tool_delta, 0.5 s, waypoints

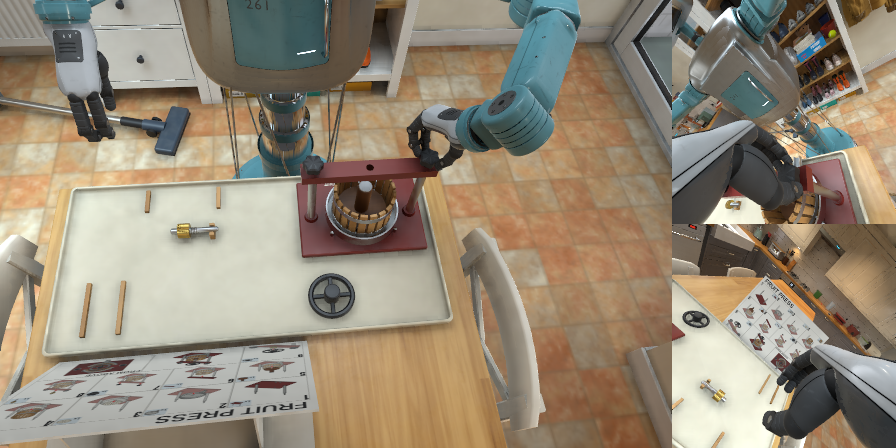R -306 571 482, 0 100 0, 9 0 -100, 39, tips 15 20 124, 22 74 126, 4 73 125. L 206 652 497, -2 100 -2, 59 0 -81, 25, tips 16 -27 124, 21 -66 125, 4 -67 126. Base. Camera 860, 6 88 48, 100 -6 0

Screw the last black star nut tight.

R500501500500500500501t500499500i500500500m500500500 L498503501503501603485t499479494i500517495m501511496 B500500500
